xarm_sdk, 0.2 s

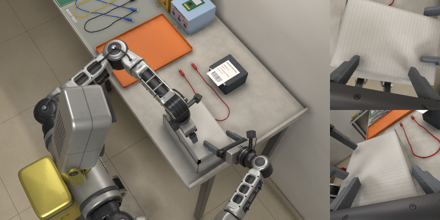R 526 -89 99, -16 90 -41, 94 2 -33, 104. L 440 -5 134, 23 -1 -97, -2 -100 1, 100. Base. Camera 39 -503 1450, 25 40 -88, 85 -53 0
right.set_servo_cartesian([525.5, -88.6, 98.7, -141.2, -58.1, 56.7])
right.set_gripper_position(806)
left.set_servo_cartesian([440.1, -5.0, 133.6, 179.6, -13.0, -1.1])
left.set_gripper_position(771)
base.move(0.0, 0.0, 0.0)

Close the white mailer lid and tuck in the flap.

right.set_servo_cartesian([524.9, -88.7, 96.9, -141.9, -58.1, 57.5])
right.set_gripper_position(805)
left.set_servo_cartesian([441.1, -2.0, 112.6, 179.7, -12.4, -1.0])
base.move(0.1, 0.0, 0.0)
